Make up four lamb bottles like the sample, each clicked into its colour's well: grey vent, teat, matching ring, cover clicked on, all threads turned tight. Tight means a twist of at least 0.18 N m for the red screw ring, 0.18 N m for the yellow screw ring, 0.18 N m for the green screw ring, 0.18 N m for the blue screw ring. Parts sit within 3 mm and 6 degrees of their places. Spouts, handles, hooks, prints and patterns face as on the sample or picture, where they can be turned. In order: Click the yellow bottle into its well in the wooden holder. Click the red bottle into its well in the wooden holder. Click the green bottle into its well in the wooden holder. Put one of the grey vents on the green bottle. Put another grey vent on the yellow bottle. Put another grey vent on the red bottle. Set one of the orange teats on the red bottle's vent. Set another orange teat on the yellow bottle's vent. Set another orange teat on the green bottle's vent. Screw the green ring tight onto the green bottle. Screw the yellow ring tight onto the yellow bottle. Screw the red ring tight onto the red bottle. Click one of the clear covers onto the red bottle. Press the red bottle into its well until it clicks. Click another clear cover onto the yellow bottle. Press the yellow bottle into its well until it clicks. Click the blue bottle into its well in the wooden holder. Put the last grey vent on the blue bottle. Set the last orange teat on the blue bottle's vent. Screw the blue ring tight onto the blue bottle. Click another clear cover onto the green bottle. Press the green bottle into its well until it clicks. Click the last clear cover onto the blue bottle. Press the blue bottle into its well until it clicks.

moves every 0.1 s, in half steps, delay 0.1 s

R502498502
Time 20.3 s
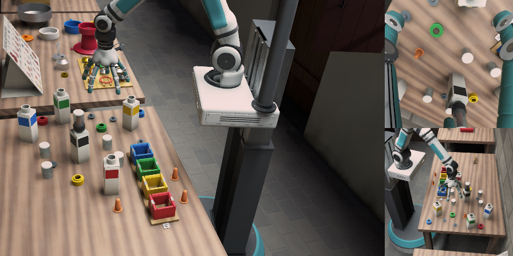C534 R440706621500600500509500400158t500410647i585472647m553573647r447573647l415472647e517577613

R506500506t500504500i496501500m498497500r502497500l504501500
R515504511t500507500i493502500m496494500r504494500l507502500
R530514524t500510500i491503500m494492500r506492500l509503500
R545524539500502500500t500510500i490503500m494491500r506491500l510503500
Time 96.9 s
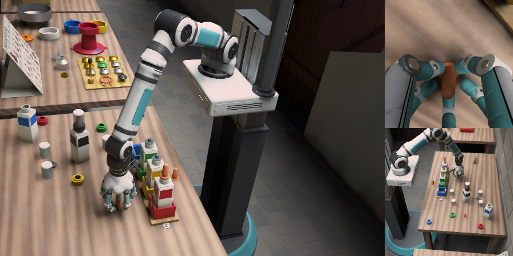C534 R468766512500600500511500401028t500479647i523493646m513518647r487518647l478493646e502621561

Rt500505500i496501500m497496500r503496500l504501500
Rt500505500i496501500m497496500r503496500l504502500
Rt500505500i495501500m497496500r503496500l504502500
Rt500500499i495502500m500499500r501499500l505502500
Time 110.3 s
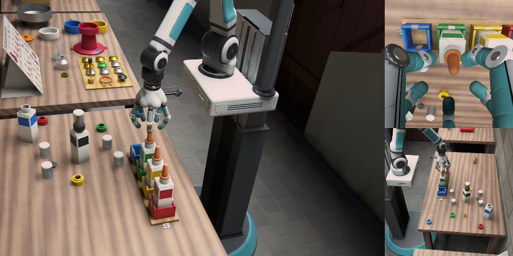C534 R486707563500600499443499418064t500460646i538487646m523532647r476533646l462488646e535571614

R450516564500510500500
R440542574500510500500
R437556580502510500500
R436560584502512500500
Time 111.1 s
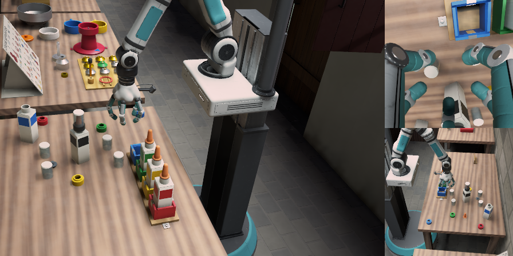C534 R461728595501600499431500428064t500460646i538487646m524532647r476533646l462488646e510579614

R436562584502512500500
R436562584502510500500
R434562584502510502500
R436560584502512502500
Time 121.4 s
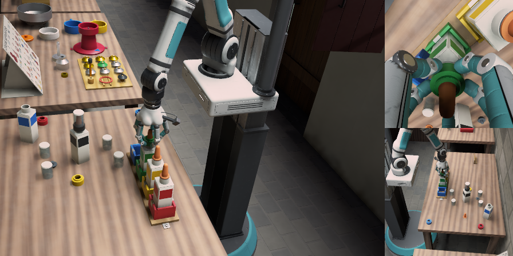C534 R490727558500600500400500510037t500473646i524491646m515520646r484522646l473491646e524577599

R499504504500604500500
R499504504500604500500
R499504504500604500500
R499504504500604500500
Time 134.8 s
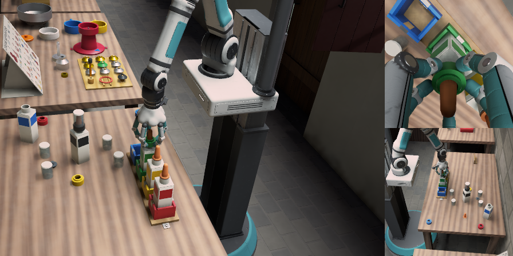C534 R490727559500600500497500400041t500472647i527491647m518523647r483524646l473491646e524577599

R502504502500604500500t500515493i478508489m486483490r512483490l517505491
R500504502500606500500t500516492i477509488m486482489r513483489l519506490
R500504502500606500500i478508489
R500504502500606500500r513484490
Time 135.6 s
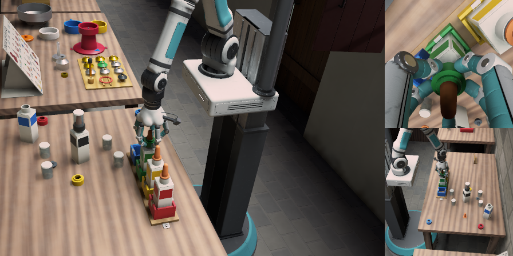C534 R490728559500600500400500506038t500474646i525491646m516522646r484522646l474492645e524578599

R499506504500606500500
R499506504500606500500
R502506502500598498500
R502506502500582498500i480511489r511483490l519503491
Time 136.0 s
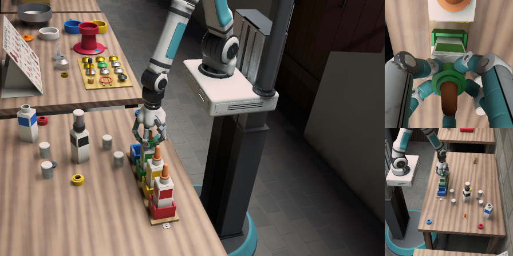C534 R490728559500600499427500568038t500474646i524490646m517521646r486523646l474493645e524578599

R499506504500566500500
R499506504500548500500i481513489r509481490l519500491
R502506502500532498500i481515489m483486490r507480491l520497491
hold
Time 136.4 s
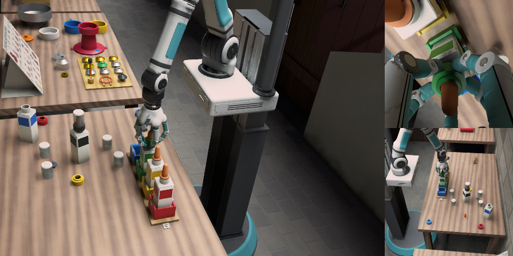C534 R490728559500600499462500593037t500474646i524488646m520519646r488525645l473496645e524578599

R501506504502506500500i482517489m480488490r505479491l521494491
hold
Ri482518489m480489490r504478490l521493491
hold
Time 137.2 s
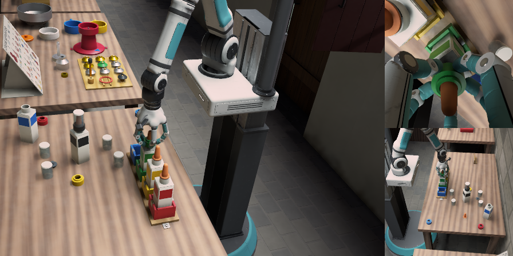C534 R490728559500600500480500598037t500474646i524489646m519518646r488524645l473495645e524578599

R502506502500546498500i483519489m478491490r502477490l523491490
R503506505500526498500i485519489m477492490r500474490l521498490
hold
Ri487519490r499472489l517508491
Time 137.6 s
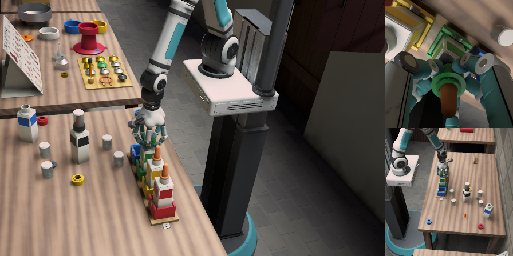C534 R490728558500600500504500600037t500475645i522490646m519518645r488527646l478483645e523578598

R505504505500506500500
Rt501513494i488518491l516511491
hold
R507504507498512498500t501512494m478491490l516512491
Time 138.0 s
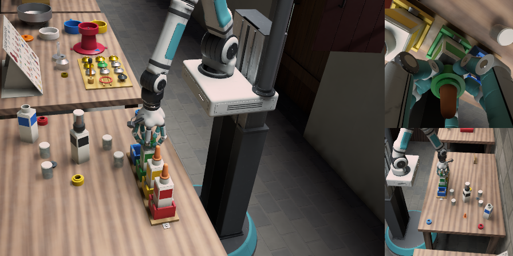C534 R490728558499600500504500600037t500475645i522493646m518519645r487527646l477484645e524578598

R505504505498530498500t501512494i488515492l516513491
R505506505500544500500t501512494l516514491
R507506505500548500500t501511495m477492490l517513491
R509506504500540500500t501511495i488507494m477495491
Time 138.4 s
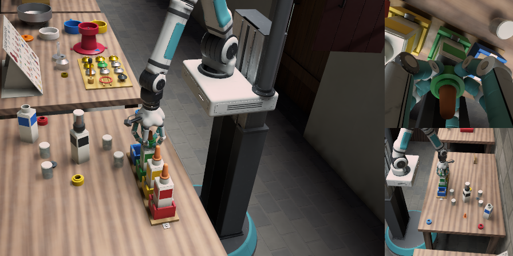C534 R489728558500600500525500597036t500476645i522498645m518517645r489528646l474488646e523578598

hold
Rt501511495l520508490
Rt501511495i488507493
Rt501510495l520509490
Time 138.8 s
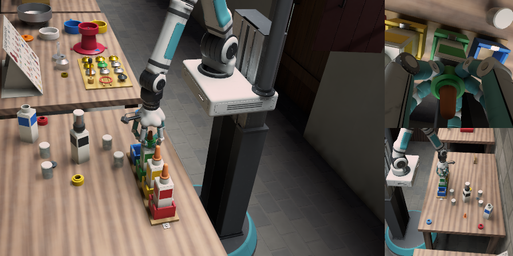C534 R489728558500600500536500593036t500477645i522497645m519516645r491529645l473490646e523578598

Rt501506497i493504496m489494495r501482494l512505495
Rt500501500i499500500m499500500r500498500l501501500
Rt500499500i501500500m500501500r499500500l499500500
R507506505r498500500
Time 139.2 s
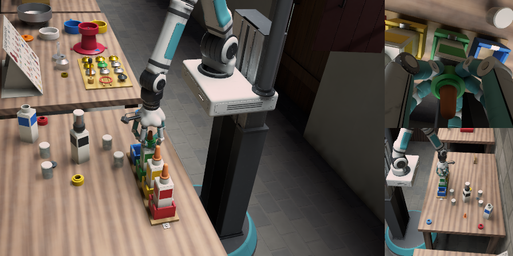C534 R489728558499600500537500593039t500475646i524496646m523515645r493531645l473490646e524578598

Rt500499499i500501499m498502500r497500500l498500500
Ri500501499m498502500r498500500
Rt500496500i503500499m500505500r496503500l496499500
Rt500489501i511494500m503511500r491505501l491497500
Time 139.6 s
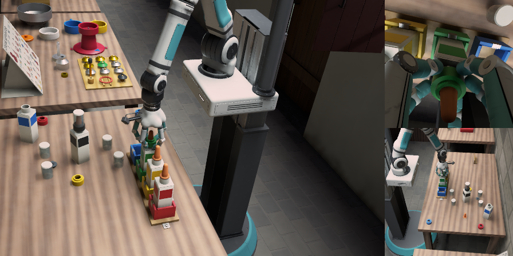C534 R490729558500600500538500593042t500474645i525496646m522517645r490532645l470490646e523578598

Rt500486501i513493501m503515501r486505501l488497500
Rt500489501i511493501m502512501r488502501l492498500
Rr493499501
Rr498498500l501500500
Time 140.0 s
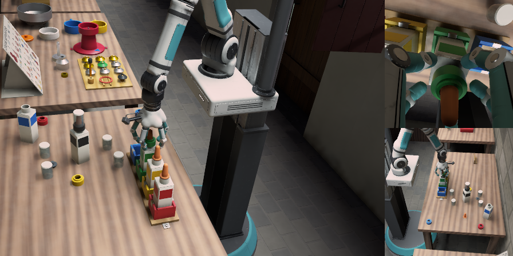C534 R490729559500600500538500593064t500460646i537489646m524531646r477536646l460487646e523578598

Rr500498500
R502498502
hold
Rr500499500
R502498502
hold
R502492502
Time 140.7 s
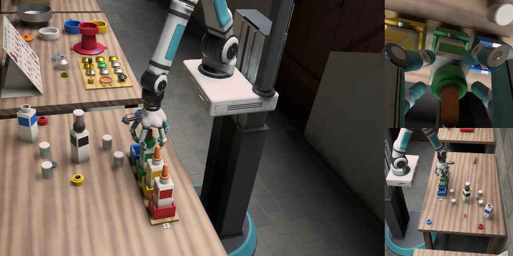C534 R490729559500600500538500593065t500460646i539488646m524532646r476533646l462487646e523578598

R502480502498498500500
R501460504500496500500
R499434504500498500500
R494416501500492500500
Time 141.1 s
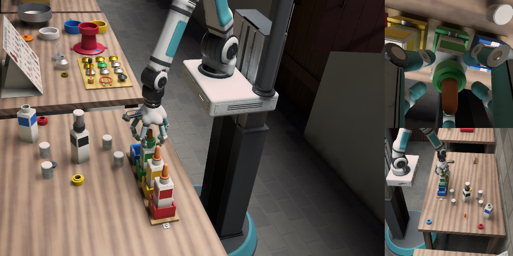C534 R490720559500600500536500593065t500460646i539488646m524532646r476533646l462487646e528575604

R482414497500478500500
R465434494500458500500
R447470488500438500500
R436502484500426498500
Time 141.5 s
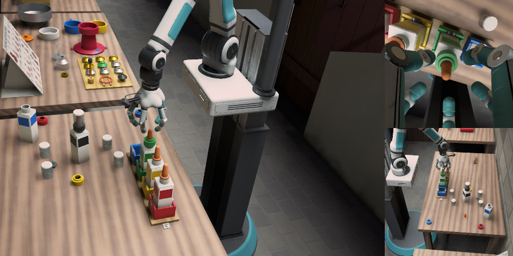C534 R483707557500600499506501600065t500460646i539488646m524532646r476533646l462487646e532572610

R430526483502422500500
R430538485500420502500
R431540486500418500500
R431540486500418500500
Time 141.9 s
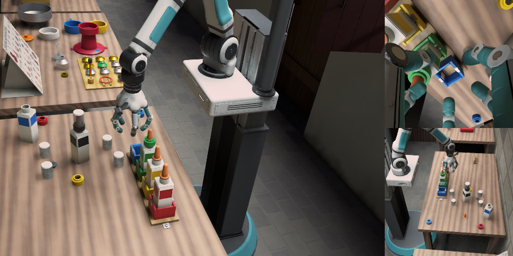C534 R469713553500600500455500589065t500460646i539488646m524532646r476533646l462487646e519578601

R431542486498418502500
R431542486498418502500
R431540486500418502500
R431540486500418502500
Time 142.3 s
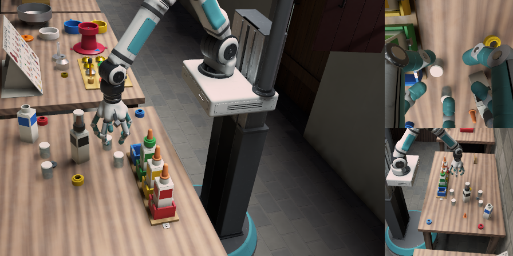C534 R454723549501600500411500546065t500460646i539488646m524532646r476533646l462487646e506587594

R433540486500418502500
R435542486500418502500
R439546487498418500500
R447550488498420500500
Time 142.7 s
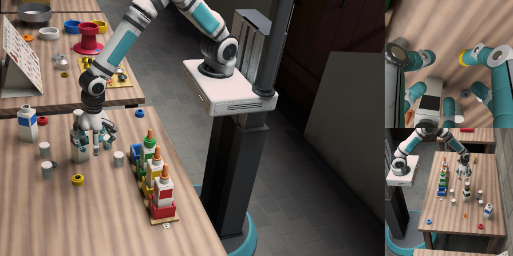C534 R439732546500600500401500485065t500460646i539488646m524532646r476533646l462487646e495599588

R457554492500420502500
R465558492500418502500
R473564493500418502500
R482564497500424502500
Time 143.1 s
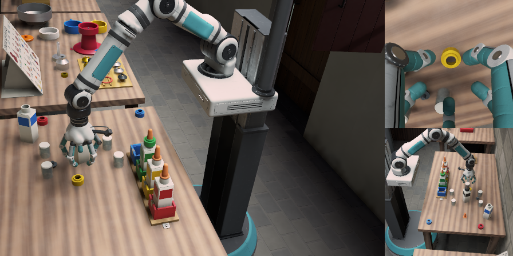C534 R429745543501600500428501431065t500460646i539488646m524532646r476533646l462487646e487611584

R490558500498436502500
R496544501498452500500
R499528504500468500500
R502514502500482502500
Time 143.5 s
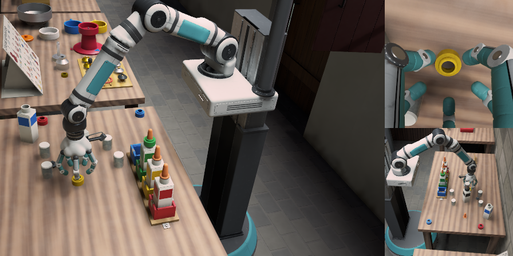C534 R427757543501600500464500407065t500460646i539488646m524532646r476533646l462487646e483619582

R502504502
hold
R502498502500500500500
hold
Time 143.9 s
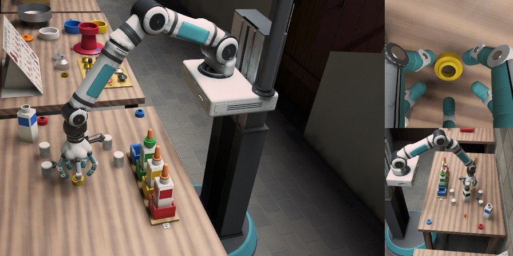C534 R427759543500600500469500405065t500460646i539488646m524532646r476533646l462487646e483619582

R502502502t500503500i497500500m498498500r502498500l502501500
R500508502t500504500i496501500m497497500r503496500l504501500
R500520502t500504500i496501500
R501532504t500504500i496501500m497497500r503496500l504501500
R501536504t500504500i496501500m498497500r503496500l504501500
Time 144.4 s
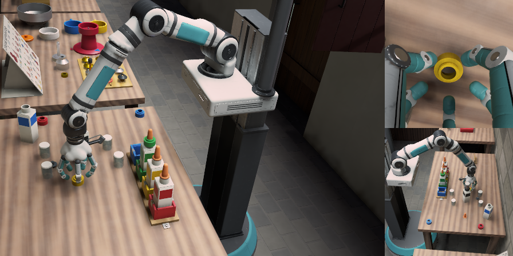C534 R427762543500600500469500405057t500463646i535489646m522530646r479530646l465488646e481623581

R500528502t500504500i496501500m498497500r503496500
R500516500t500504500i496501500m498497500r503496500l503502500
Rt500504500i496501500m498497500r503496500l503502500
Rt500504500i496501500m498497500r503496500l503501500
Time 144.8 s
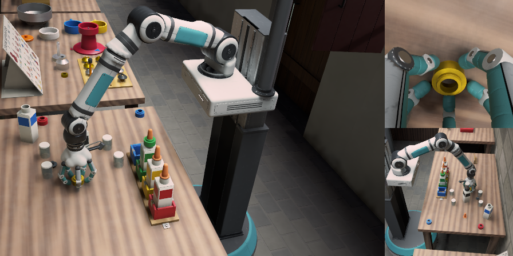C534 R427768543500600500469500405047t500468646i531490646m519527646r482525647l469490646e480626580

Rt500504500i496502500m498497500r503496500l504501500
Rt500504500i496502500m498497500r503496500
Rt500499500i496502500m498497500r500500499l504501500
Ri501500500m498496500r500500499l504501500
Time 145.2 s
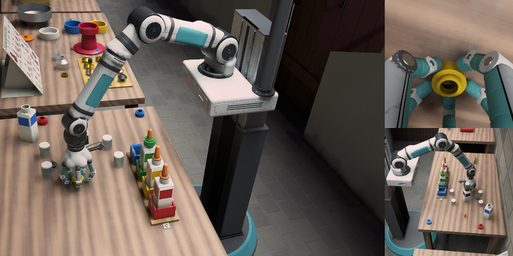C534 R427768543500600500469500405041t500471647i527491647m517524646r484523647l472491646e480626580

R501494504500496500500m501500500
R501484504500490500500t500507498i492502497m496495497r505492497l506502497
R506468501500478500500t500513495i483505493m491488493r510486493l513505493
R514450501500462500500t500517493i477508488m487482489r514481489l519507489
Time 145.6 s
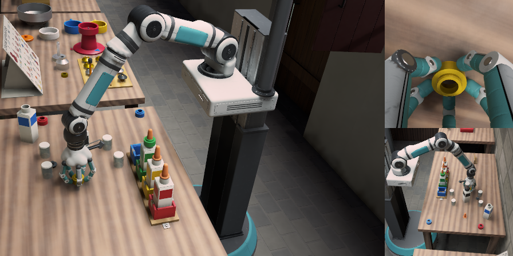C534 R427765543500600500478500403039t500472646i527491647m517523646r484522646l474491646e481624581

R531438497500448500500i478507489
R556432496500438500500i479507489
R572432495500432500500l518506491
R578432496500430500500
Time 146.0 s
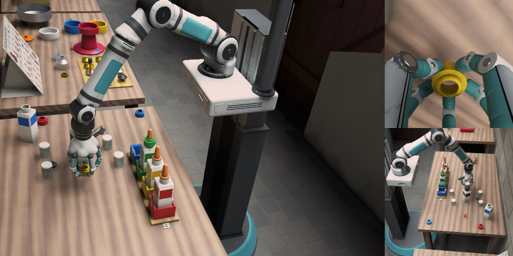C534 R438751542499600500523500403038t500473646i526492646m517522646r484521646l475492645e490609582

R578432494500428498500
R578432494500428498500
R578432494500428498500
R578432494500428500500
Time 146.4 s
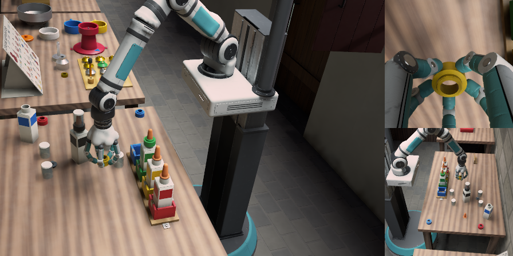C534 R457734540500600500575500434038t500473646i526492646m517522646r485521646l475492645e503595585

R578432494500428500500
R578430496500428498500
R578430496500428498500m487484490r514482489
R578432494500428498500
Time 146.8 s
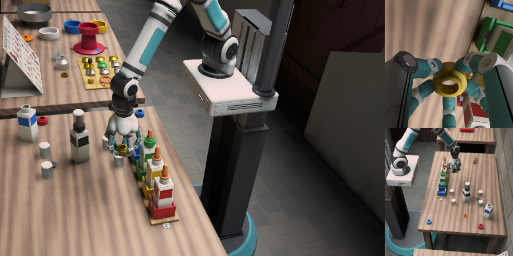C534 R473721538500600500597500477037t500473646i526492646m517522646r485521646l475492645e517583591

R578432494500428500500
R578432494500428500500
R572438495500432498500
R564450497500438498500
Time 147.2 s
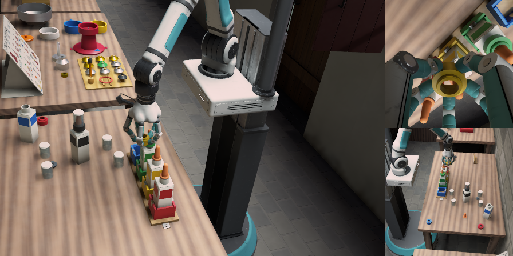C534 R491705536499600500593501536037t500473646i526492646m516522646r485521646l475492645e531575600

R551472497500440498500
R539500499500440498500
R525520498500448500500i479508489m487484490l517505492
R510526500500466500500
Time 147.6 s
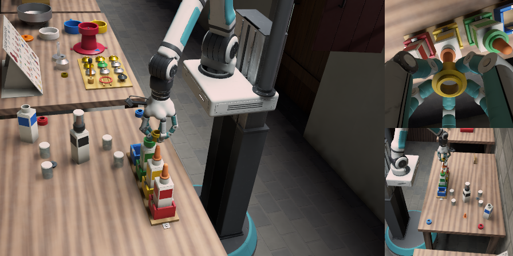C534 R499706536499600500571500570038t500473646i526492646m516522646r484521646l475492645e534574602

R502518502500482498500
R499508504
R500500502498498500500
R502498502
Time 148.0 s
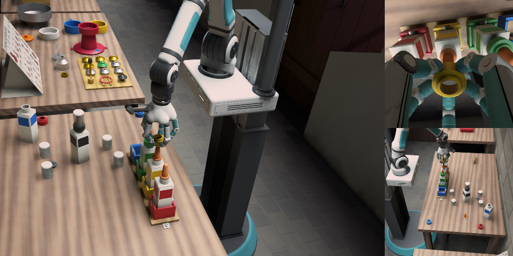C534 R499708536500600500567500574038t500473646i526492646m516522646r484521646l475492645e533575600

hold
R502502502
R500510500
R500524500
